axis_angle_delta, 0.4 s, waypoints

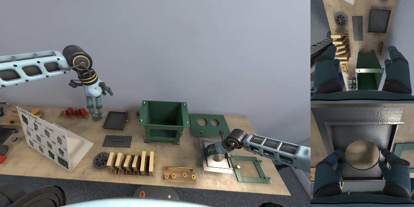R 355 -354 79, 0 -1 -100, -4 -100 1, 87, tips 19 -53 132, 19 51 133, -19 51 133, -19 -53 132. L 453 269 386, 0 0 -100, 100 0 0, 112, tips 19 66 131, 19 -66 131, -19 -66 131, -19 66 131. Base. Camera 131 3 787, 64 4 -77, 6 -100 0

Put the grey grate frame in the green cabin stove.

right position: 3.1 0.9 10.9; rotation: -0.09 -0.05 -0.99 15.8; gripper: 11.2; thumb: 0.0 -2.8 -1.1; index: 0.0 3.8 -1.7; middle: 0.0 3.8 -1.7; ring: 0.0 -3.4 -1.5
left position: 0.0 0.0 -0.1
base: 0.0 0.0 0.0
